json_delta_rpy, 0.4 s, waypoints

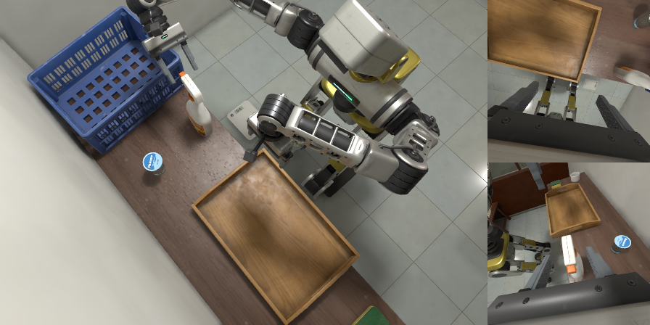R 431 -330 290, 7 76 -65, 100 -10 0, 64. L 404 -7 299, 0 0 -100, 0 -100 0, 110. Camera 662 182 1160, -20 -22 -95, -75 66 1

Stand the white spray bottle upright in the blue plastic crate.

{"right": {"position": {"x": 2.4, "y": 41.8, "z": -32.8}, "rotation": {"roll": 0.0, "pitch": 0.1, "yaw": -0.2}}, "left": {"position": {"x": 0.0, "y": 0.1, "z": -0.1}}}
